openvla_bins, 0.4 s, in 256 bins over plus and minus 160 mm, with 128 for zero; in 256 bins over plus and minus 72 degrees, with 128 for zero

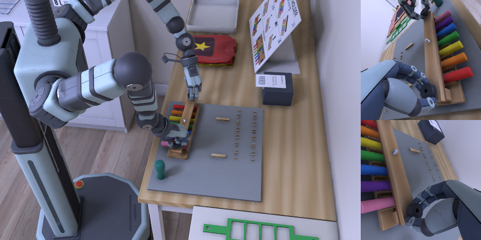R -12 82 1402, 3 70 71, 93 -28 25, 20, tips 13 23 104, 20 56 105, 5 55 105, -8 36 46. L 44 -96 1573, 4 70 71, -32 -67 67, 20, tips 13 -21 104, 21 -55 105, 5 -54 105, -8 -34 50. Base. Camera 1908, -4 -70 -71

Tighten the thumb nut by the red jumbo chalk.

129 127 127 130 165 164 16 128 128 128 128 128 128 128 128 128 128 128 128 127 128 128 130 164 164 17 128 128 128 128 128 128 128 128 128 128 127 127 128 128 128
